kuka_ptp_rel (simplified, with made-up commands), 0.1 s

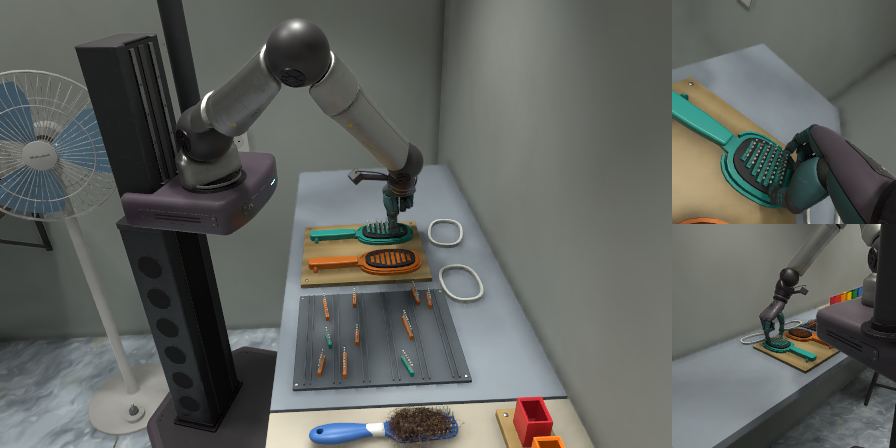R joints 26 58 46 107 -3 32 -99, 420 173 38, 1 0 -100, -28 96 -1, 26, tips 15 18 124, 15 76 125, 6 43 69, -10 41 61, -21 40 56. Torso joints 688. Base. Camera 604 -876 647, -26 83 -49, 96 27 -6

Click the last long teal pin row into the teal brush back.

GRIP(12.0)
SET_middle({middle_x 0.0, middle_y 0.0, middle_z -1.0})
